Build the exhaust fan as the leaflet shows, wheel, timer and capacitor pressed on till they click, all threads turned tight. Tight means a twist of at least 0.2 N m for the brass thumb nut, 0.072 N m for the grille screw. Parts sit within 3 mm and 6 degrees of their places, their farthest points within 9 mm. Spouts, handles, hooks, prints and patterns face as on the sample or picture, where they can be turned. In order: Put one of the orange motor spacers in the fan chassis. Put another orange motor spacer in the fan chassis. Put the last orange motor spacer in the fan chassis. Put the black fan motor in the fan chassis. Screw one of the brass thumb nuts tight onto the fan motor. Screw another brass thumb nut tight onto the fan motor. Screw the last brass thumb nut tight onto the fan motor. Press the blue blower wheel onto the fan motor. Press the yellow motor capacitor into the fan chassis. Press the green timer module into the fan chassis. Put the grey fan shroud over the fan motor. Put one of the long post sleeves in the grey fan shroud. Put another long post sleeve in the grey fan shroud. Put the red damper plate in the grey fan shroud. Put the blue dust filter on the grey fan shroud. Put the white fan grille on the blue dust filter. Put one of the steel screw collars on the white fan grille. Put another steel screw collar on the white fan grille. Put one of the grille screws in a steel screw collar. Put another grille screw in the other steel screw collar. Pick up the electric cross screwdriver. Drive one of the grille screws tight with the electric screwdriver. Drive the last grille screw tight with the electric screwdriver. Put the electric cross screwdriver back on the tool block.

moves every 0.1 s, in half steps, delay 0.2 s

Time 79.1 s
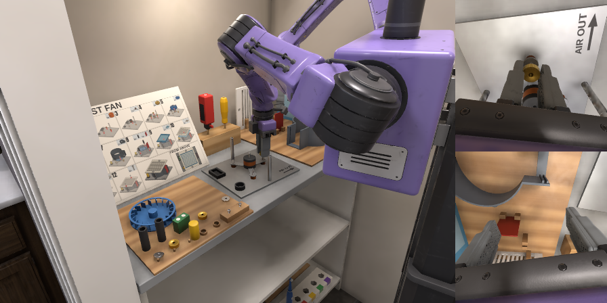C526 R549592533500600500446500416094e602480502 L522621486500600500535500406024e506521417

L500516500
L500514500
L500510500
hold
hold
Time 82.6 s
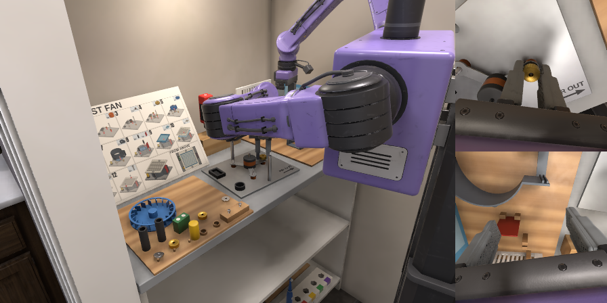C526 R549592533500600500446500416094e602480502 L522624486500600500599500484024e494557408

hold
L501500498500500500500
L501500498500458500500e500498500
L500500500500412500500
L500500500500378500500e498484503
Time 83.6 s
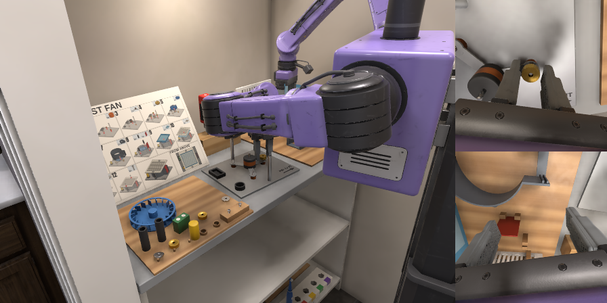C526 R549592533500600500446500416094e602480502 L522624486499600500594501533032e494555408

L498500499501354498500e498476503
L498500499502354501500
L500500500500356500500e500472503
L500498500500356500500
L501500498500356500500e502472504
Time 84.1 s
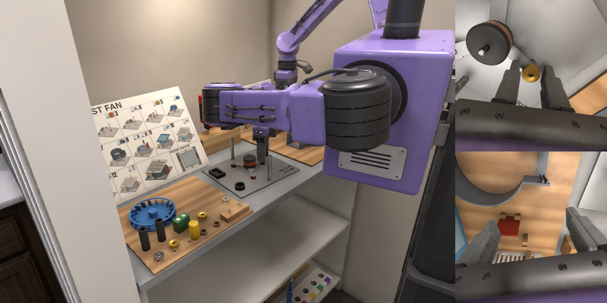C526 R549592533500600500446500416094e602480502 L522624486500600500523500597032e493550409

L500498500502356501500
L500500500502356501500e506472509
L500500500502354501500
L500500500501354498500e507468507
L500498500501354498500
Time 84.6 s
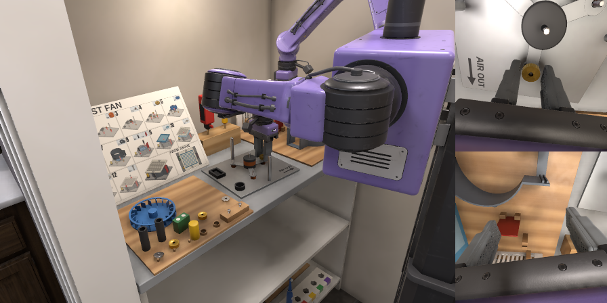C526 R549592533500600500446500416094e602480502 L522624486499600500431500572032e494544411

L500498500501356498500e510470510
L498500499500356500500
L498500499500356500500e515468510
L501500498500356500500
L500498500502354501500e517466510
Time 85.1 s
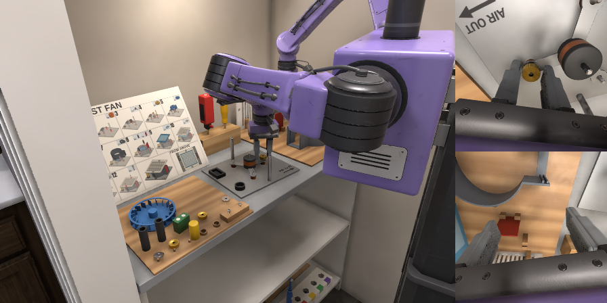C526 R549592533500600500446500416094e602480502 L522624486500600500402500481032e496537413

L500498500502354501500
L500500500502356501500
L498500499503356500500e514476508
L500500500503356500500e513482506
L498500499501360498500
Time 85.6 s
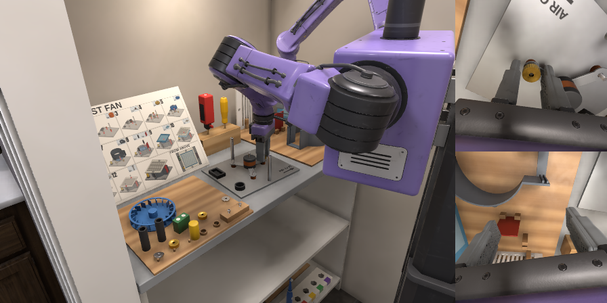C526 R549592533500600500446500416094e602480502 L522624486499600499463499407032e500530415

L500500500500384500500
L500500500500414500500e517482507
L500500500500450500500
hold
hold
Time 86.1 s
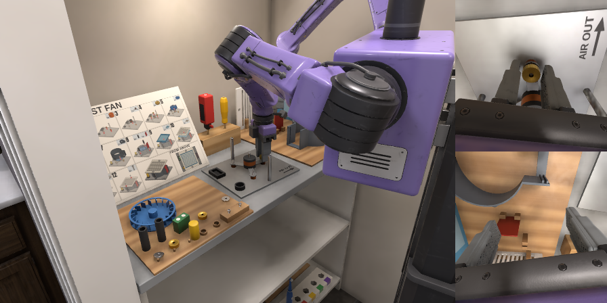C526 R549592533500600500446500416094e602480502 L522624486500600500542500409032e504526417

L500500500500498500469
hold
hold
hold
hold
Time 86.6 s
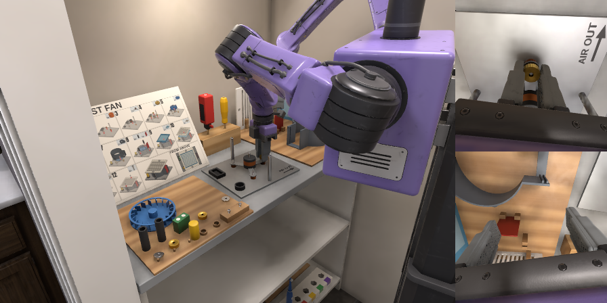C526 R549592533500600500446500416094e602480502 L522624486500600499548500412022e504525417

hold
L500500500500546500500
L502500501500590500500e478524489
L502500501500628500500
L502500501500642500500e470538486
L500500500500648500500
L500500500498648499500e475542487
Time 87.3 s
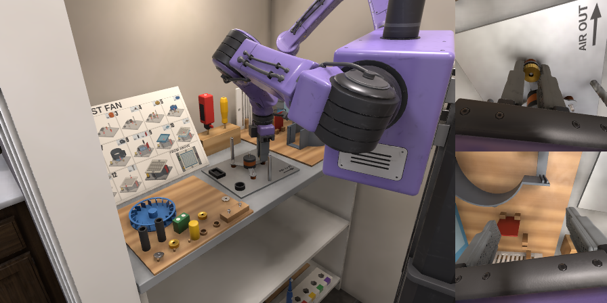C526 R549592533500600500446500416094e602480502 L522624486499600499514500401022e502528416

L500500500498648499500
L500500500498648499500e479544488
L500500500498648499500
L500500500497648500500e486542488
L500500500499648502500
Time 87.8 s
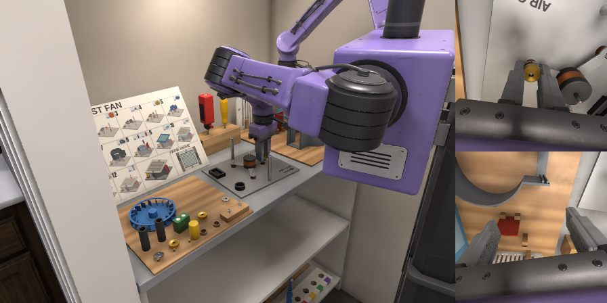C526 R549592533500600500446500416094e602480502 L522625486500600500423500436022e497535414

L500500500499648502500e490540490
L500500500499648502500
L500500500499648502500e495536494
L500500500497650500500
L500500500499650502500e496536492
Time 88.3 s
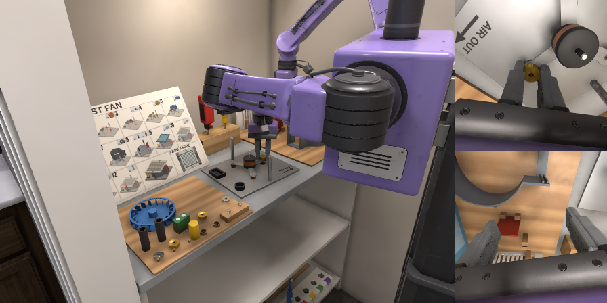C526 R549592533500600500446500416094e602480502 L522625486500600500405500532022e494543411

L500500500499648502500
L500500500500648500500e497534493
L500500500498648499500
L500500500498648499500e500532493
L500498500499648502500
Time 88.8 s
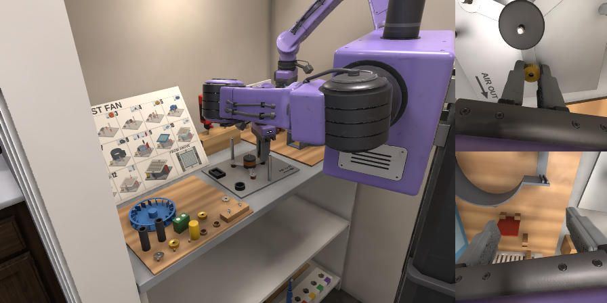C526 R549592533500600500446500416094e602480502 L522625486500600500478500598022e494549410

L500498500499648502500e502530494
L500498500497650500500
L500498500497650500500e505528496
L500498500497650500500
L500498500500648500500e504524498
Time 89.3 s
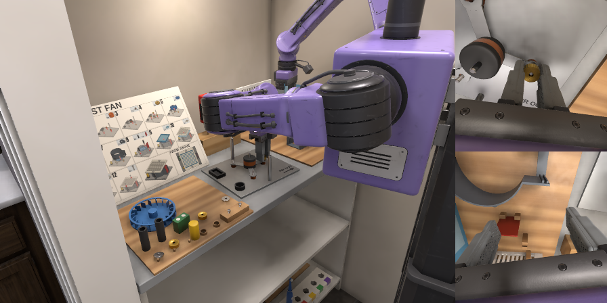C526 R549592533500600500446500416094e602480502 L522625486500600500572500570022e493555408

L500498500500648500500e503524495
L500498500500640500510
L500498500500604500509e504518498
hold
hold
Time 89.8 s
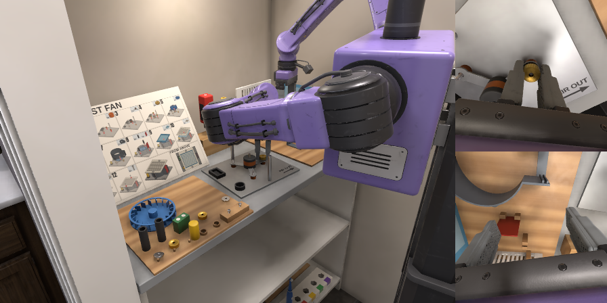C526 R549592533500600500446500416094e602480502 L522625486500600500597500476033e494560407

L500502500499500502500
L500502500500458500500
L500500500500414500500e499488504
L500500500500378500500
L500498500500362500500e498482503
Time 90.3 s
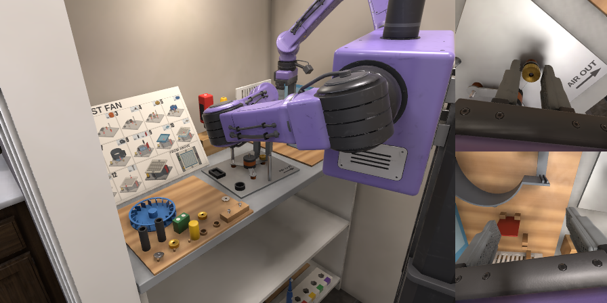C526 R549592533500600500446500416094e602480502 L522625486499600500590500456031e494561407

L500500500500358500500
L500500500502356501500e497478505
L500500500502356501500
L501500498502354501500e498478506
L500498500502354501500
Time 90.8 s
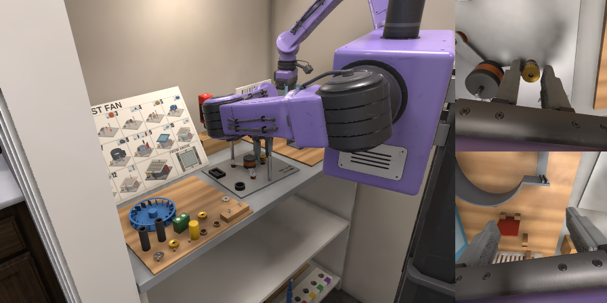C526 R549592533500600500446500416094e602480502 L522625486500600499590501543031e494556408

L500498500501354498500e500476507
L498500499501356498500
L498500499501356498500e499476504
L500500500500356500500
L501498498500354500500e503474507
